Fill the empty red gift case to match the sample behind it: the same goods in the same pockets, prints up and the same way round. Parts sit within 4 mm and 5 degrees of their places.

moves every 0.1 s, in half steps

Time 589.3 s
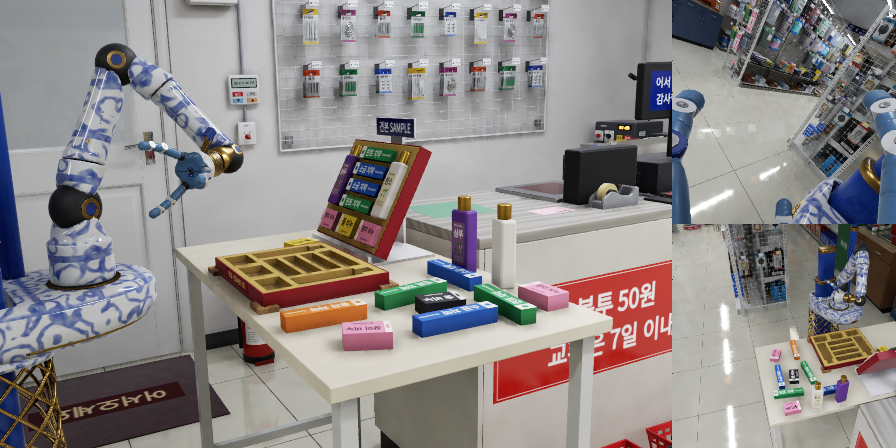C511 R412542581465507407407502536142t500418647i571541647m429541647e376482634

hold
B500499500
B499496500
B498493499
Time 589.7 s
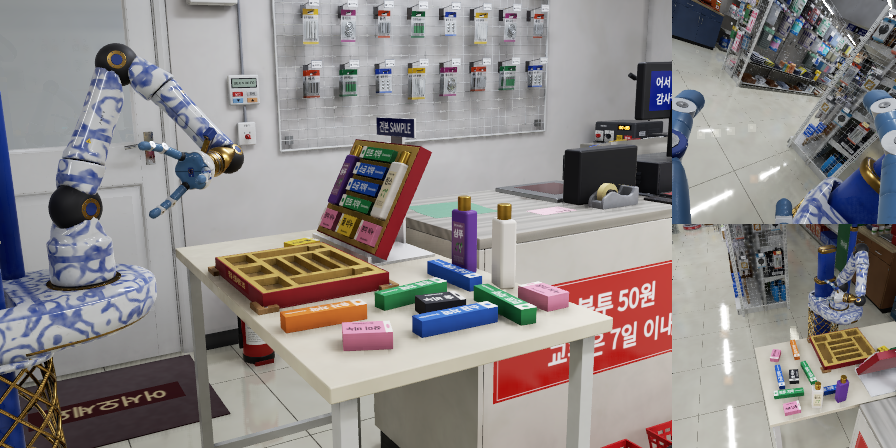C511 R413542580465507407407502536142t500418647i571541647m429541647e376482634

B497489498
B497486498
B496482498
B495478497
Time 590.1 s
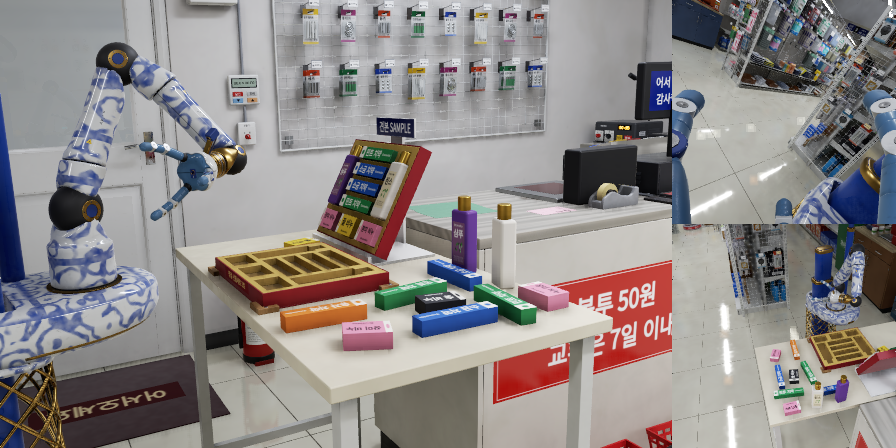C511 R415542575464507407407502536142t500418647i571541647m429541647e379482628

B494474497
B493472496
B492469496
B492466496
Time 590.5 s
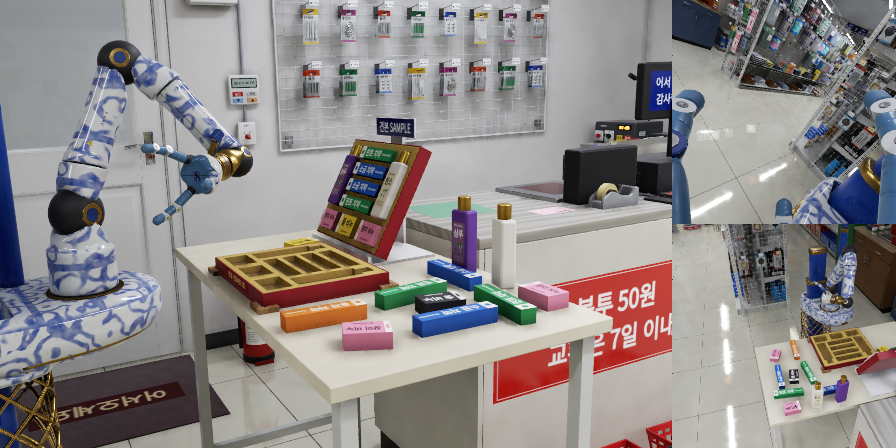C511 R419542562463507407407502537142t500418647i571541647m429541647e384482616

B491462495
B490459495
B490458495
B489455494
